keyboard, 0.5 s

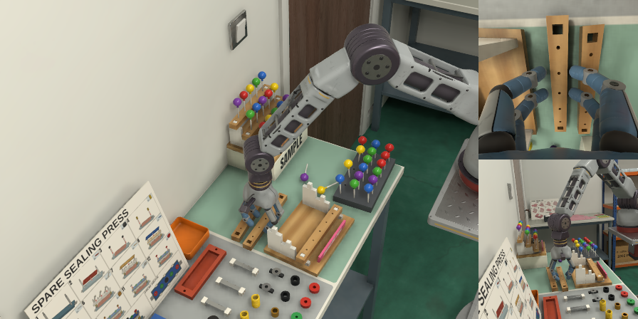R -24 1317 1165, -1 100 0, -86 -1 51, 31, tips 19 -24 146, 18 24 146, -18 24 146, -18 -23 146. Base. Camera 1350, -4 68 73, 100 7 0

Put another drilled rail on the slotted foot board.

> f10 x6 thumb 0 3 0 index 0 -4 0 middle 0 -4 0 ring 0 4 0
